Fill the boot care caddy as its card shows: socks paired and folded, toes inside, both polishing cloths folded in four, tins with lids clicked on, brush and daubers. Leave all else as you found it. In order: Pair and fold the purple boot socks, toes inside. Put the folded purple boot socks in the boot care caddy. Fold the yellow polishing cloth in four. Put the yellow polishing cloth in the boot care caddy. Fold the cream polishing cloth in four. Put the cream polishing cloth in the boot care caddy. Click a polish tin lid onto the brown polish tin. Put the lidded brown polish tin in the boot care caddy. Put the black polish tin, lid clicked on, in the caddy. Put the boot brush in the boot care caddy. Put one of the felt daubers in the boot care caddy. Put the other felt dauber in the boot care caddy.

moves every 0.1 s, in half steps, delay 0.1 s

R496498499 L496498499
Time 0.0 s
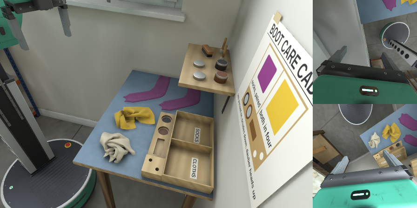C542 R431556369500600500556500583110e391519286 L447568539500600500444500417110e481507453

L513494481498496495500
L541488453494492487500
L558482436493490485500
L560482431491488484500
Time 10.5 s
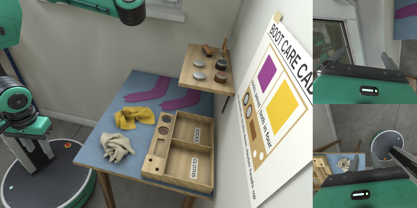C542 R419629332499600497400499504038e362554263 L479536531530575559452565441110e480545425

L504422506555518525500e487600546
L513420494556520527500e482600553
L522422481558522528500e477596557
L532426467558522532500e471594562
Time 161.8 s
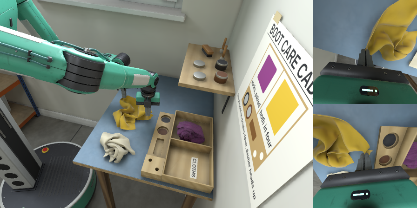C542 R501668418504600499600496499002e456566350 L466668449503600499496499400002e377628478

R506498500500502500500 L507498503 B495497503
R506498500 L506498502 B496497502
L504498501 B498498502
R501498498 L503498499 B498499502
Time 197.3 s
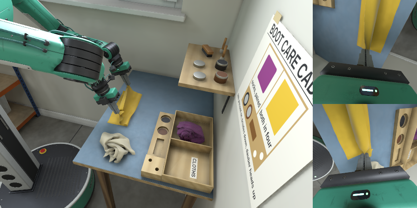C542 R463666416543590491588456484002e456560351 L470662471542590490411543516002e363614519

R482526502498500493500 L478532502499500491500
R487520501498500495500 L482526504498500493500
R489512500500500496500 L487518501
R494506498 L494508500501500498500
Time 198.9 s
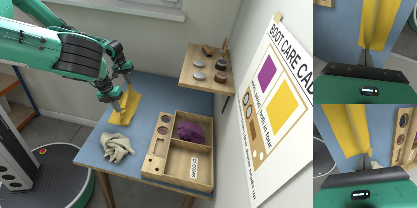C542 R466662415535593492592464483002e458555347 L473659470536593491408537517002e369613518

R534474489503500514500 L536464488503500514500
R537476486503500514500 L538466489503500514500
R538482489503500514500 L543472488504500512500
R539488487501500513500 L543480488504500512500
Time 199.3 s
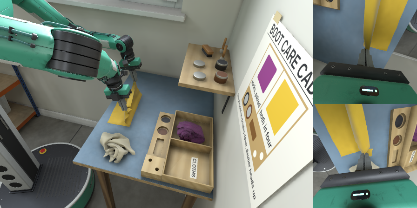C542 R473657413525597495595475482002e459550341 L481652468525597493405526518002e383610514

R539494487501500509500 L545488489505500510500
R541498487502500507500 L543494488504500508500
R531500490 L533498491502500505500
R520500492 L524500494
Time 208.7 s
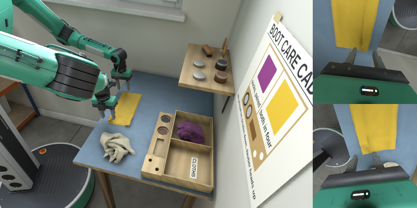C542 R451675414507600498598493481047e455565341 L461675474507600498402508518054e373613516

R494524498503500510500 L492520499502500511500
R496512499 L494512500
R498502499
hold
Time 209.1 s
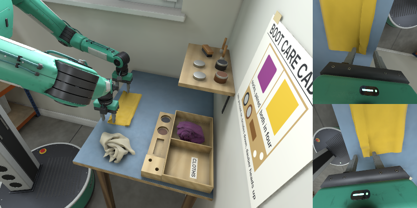C542 R451679414500600500598500481047e454568340 L460679474500600499402500519054e376614513

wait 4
L500498500
hold
hold
L499498497
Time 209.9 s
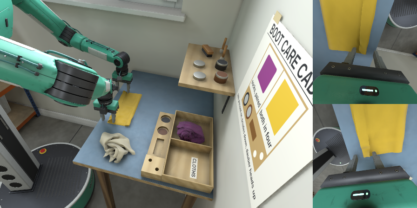C542 R450680414501600500598499481047e454569340 L461679474500600499402500519054e376614513

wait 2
L498502499
L498504499
L499504497
L499502497
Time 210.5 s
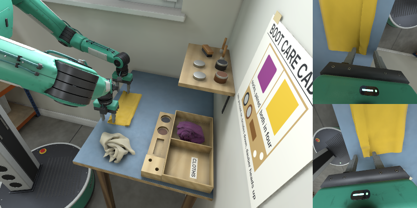C542 R450679414501600500598499481047e454569340 L461680474500600499402500519054e376614513

L498502499
L498502499
L498502499
L499502497
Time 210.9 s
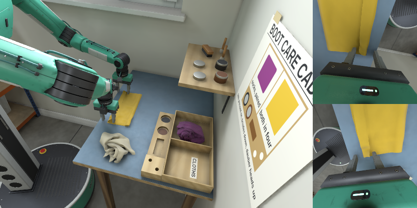C542 R450679414501600500598499481047e454569340 L461681474500600499402500519054e376614513

L499502497
L499502497
L498502499
L498502499
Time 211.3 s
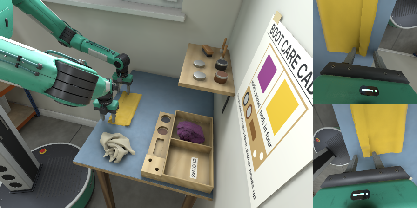C542 R450679414501600500598499481047e454569340 L461682474500600499402500519054e376614512

L498498499
hold
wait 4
L498496499502500501500
R498500499500500500496 L498494499502500501492
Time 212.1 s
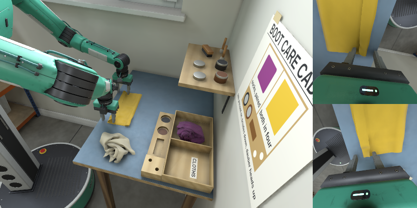C542 R450680414501600500598499481047e454569340 L461682474500600499402500519054e376614512

hold
hold
hold
R499498497500500500494 L499498497502500501492
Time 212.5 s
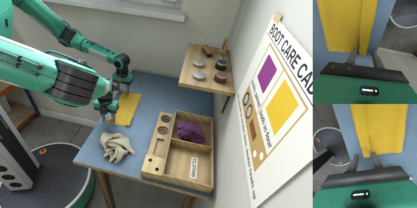C542 R450680414500600500598500481043e454569340 L461681474500600500402500519046e376614512

hold
R499498497500500500494 L497496497500500500492
L496496499
R498496499500500500492 L498496499500500500492
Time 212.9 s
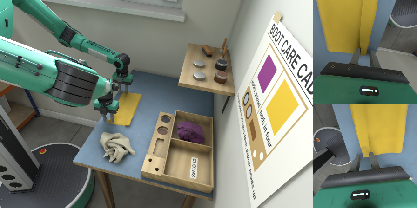C542 R451680414500600500598500481031e454569340 L461681474500600500402499519030e376614512

R498494499 L498494499
R498492499501500498492 L498492499500500500492
R498492499 L498490499
R499492497500500500494 L499488497501500498493
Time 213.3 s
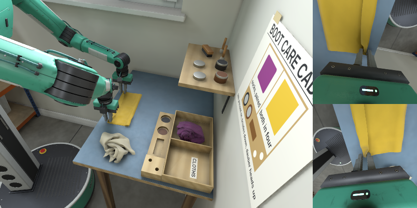C542 R450679414501600500598499481015e454568340 L461680474499600500402499519014e376614513

R499492497 L499490497
R498494499500500500495 L498492499500500500495
R498494499
L500494500
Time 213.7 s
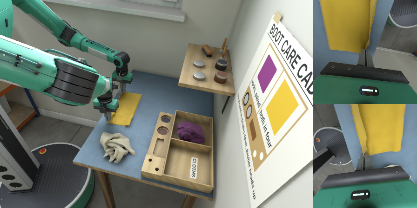C542 R450678414501600500598499482002e454567340 L461679474500600501402500519002e376613513

hold
hold
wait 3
R501488496 L501486498
R506474496 L505474498
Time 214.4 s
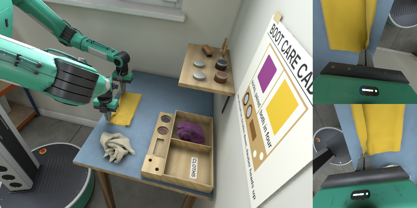C542 R450677414501600500598499481002e455567340 L461678474500600500402500519002e376613513

R511466493 L511464500
R515466493 L515462499
R524466492 L521462495
R529468491 L526464493
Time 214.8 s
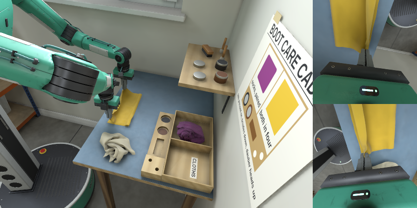C542 R453671413501600500598499481002e456563337 L463672474500600501402500519002e379612514

R533470491 L531466492
R535472492 L535468492
R533472491 L535470492
R533472491 L535468492
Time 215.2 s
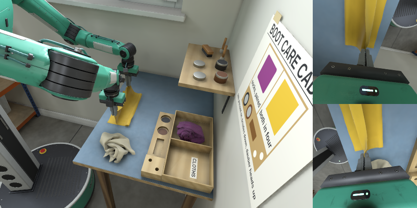C542 R460664412501600500598499482002e457558334 L470665473500600500402500519002e385610512

R533470491 L535468492
R533468491 L533466493
R535470492 L534466494
R535474492 L535470492
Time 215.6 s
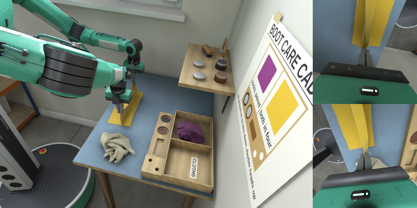C542 R468658410501600500598499482002e458554332 L478658472500600501402499519002e393607509

R535480492 L535478492
R537486492e502492505 L537484492
R538494491 L540492491
R538500491 L539500493
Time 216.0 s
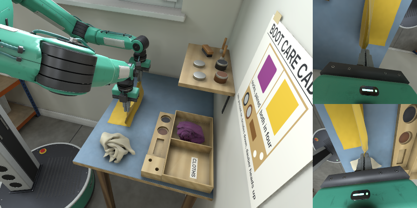C542 R477654408501600500598499482002e458551331 L487653470500600501402499519002e401603505

R531504492 L533502493
R521504495 L521502495
L510500497
R501498498
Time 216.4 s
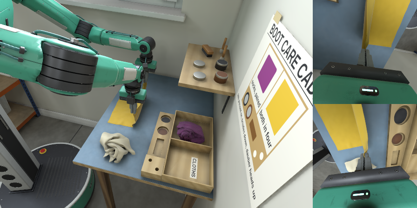C542 R484655407500600500598500482002e458552331 L494654469499600501402499519002e407600501

hold
R498498499
hold
hold
hold
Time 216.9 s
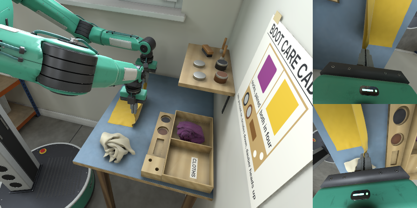C542 R484655407501600500598499482002e458552331 L495654469500600501402500519002e407600501

R497498501
hold
hold
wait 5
R494498498 L496496500
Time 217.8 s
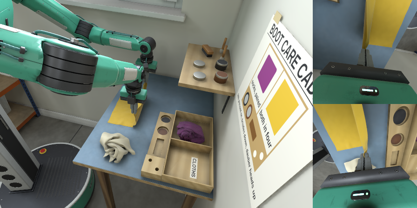C542 R484655407501600500598499482002e458552331 L495654469500600501402500519002e407600501

R493496497 L493496502
R493496497 L493496502
R495496496 L495496502
R497496497 L497496503
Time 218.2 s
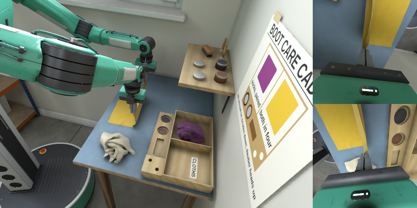C542 R483654407501600500598499482002e458552331 L494654469500600501402500519002e406600501

R497496497
R498498499 L498498499
hold
hold
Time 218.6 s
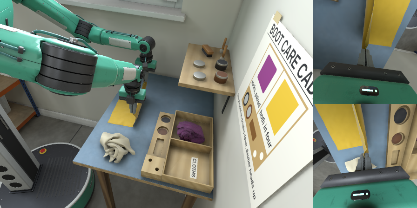C542 R483654407501600500598499482002e458552330 L494653470500600501402500519002e406600502

hold
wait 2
R490502498500500496500 L491500501500500496500
R480504501498500493500 L482504502497500490500
R473506505498500489500 L475508504496498488500
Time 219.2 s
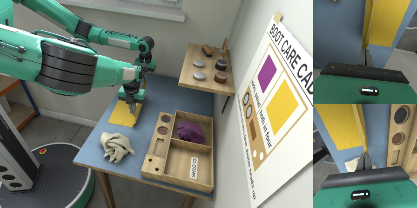C542 R482655407503600500598497482002e458552331 L493654470502600500402502519002e405601502

R470508506495500485500 L470510506497498486500
R468514505496500483500 L471514504497500484500
R471516504497500484500 L473516505496500483500
R471518502497500484500 L473518503496500483500
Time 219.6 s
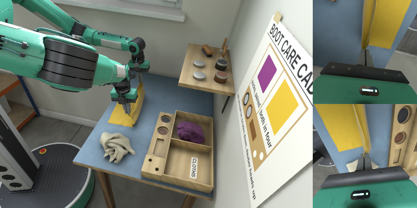C542 R477657408512599497598487482002e459551333 L488656470512599498402512518002e395606508

R473516503496500483500 L473518503497500484500
R473518503496500483500 L473518503497500484500
R473520503497500484500 L473520503496500483500
R474520501497500484500 L473522505496500483500
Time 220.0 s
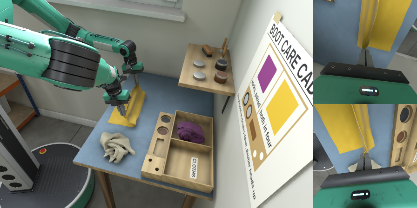C542 R471662409526596494595474482002e458554337 L481661471525597494405526517002e384610513

R473518503496500483500 L473522503497500484500
R475518504496500483500e495518530 L473520503497500484500
R474520501496500483500e494520532 L474520501496500483500
R474518501497500484500 L473520503498500482500
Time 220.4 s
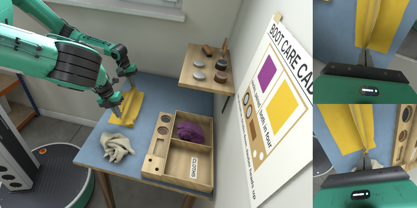C542 R466666410536593492591463483002e457558342 L477666472535593492408536516002e373613517

R473518503497500484500 L473520503498500482500
R475518504496500483500 L473520503496500483500
R476520502496500483500 L473520503496500483500
R476518502497502484500 L474518501497500484500
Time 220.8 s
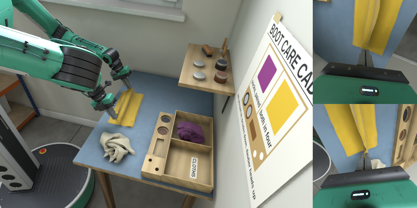C542 R460671411548587489585450485002e455564348 L470671473548587489414549515002e361614519

R476516502497500484500 L476518502497500484500
R477516500496500483500 L476518502497500484500
R478516502496500483500 L478516502497500484500
R483512500498500489500 L483512500497500486500
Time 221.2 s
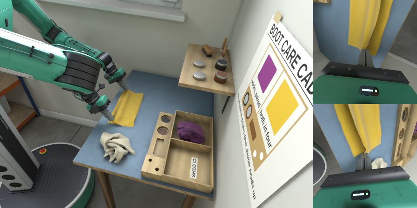C542 R455676411558580487579440486002e452570354 L465675474558580487421560514002e351615520

R489506500499500491500 L487506500497500490500
R494504498 L494502500
hold
R499498497 L499498497
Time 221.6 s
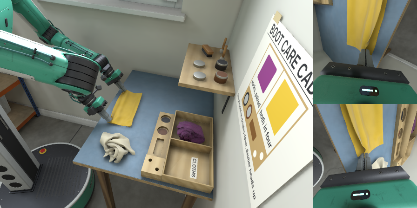C542 R453677411563577486575436486002e450574357 L463677474563577486424564513002e346616520

hold
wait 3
R500498496
hold
hold
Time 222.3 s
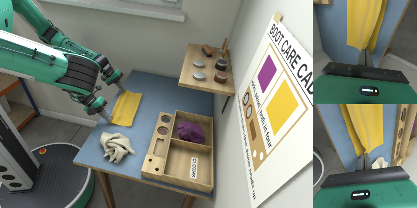C542 R453677411563577486576436486002e450574357 L463677474563577486424564513002e346616520

hold
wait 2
R494502498498500493500 L496502499500500494500
R492504499498500489512 L492504499498500489512
R494498500 L492498499499500491500
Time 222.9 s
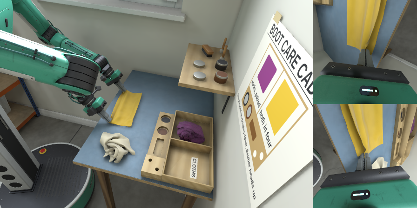C542 R453678411565575485574434487002e450575358 L463678474565575485426566512003e345616520

R496494500499500497518 L494492498500500496507
R496494499 L496492499
R493494497500500500520 L494492500
R485488501 L485490501
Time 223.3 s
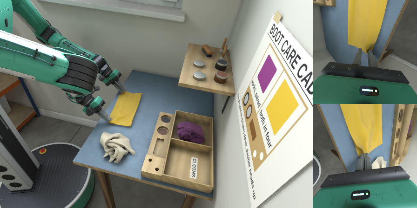C542 R452677411566573485572432488002e449576359 L462677474567573485428568512020e342616520

R473484505500500500509 L475486504502500501506
R463476508502500501500e501492513 L466474505501500503500
R460464509502500505504 L463464503500500504504
R471450509503502510500 L470452501503500510500e492482522
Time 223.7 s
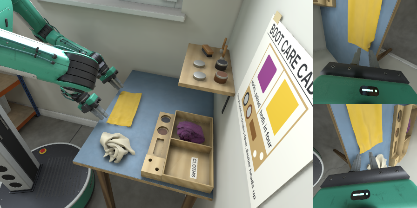C542 R446673413566574486573433487030e449575361 L456673476566574485427567512030e338614523

R481446506501502513500 L478446496503500514500e508484520
R490466503503500510500 L489462494503500510500
R498488499 L497486497
hold
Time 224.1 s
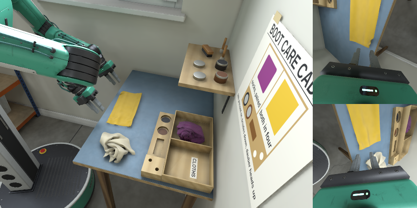C542 R442664414560579487578438486030e452569359 L452664475561579487423562513030e338611527

hold
R506498496501506503500 L498496493497496503500
R516496491506514507500 L497494486493490508500
R526494488510520508500 L498494482491484512500
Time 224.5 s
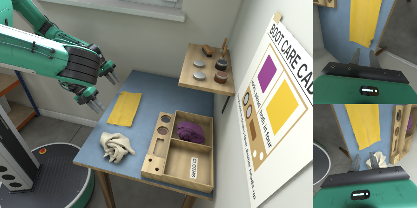C542 R443664414558580485578440482030e452568358 L452664475559580487421560510030e338611527

R528494487512522509500 L498492478491482514500
R530494488512524509500 L498492476489480513500
R528494487511526511500 L496492475489480513500
R528494489511524511500 L495494474489480513500
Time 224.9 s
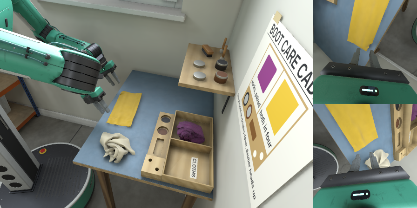C542 R450663412550585483577448464030e454568350 L452663470553584488415553494030e340615522

R527496491512524509503 L495494473489480513503
R528496489512526509500 L498496471489480513500
R526496488511524511500 L498496471491480514500
R525498490511524511500 L496498471491480514500
